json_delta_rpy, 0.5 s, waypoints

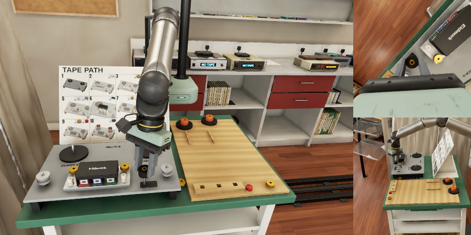R 745 -95 105, 13 -11 -99, -67 -74 0, 33. Base. Camera 1234 -108 509, -88 17 -45, 16 99 5

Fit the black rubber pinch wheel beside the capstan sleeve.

{"arm": {"position": {"x": 0.7, "y": -0.5, "z": -10.9}, "rotation": {"roll": -0.1, "pitch": 0.0, "yaw": -0.1}, "grip": 0.20}, "base": {"forward": 0.0, "left": -0.1, "turn_left": 0.0}}
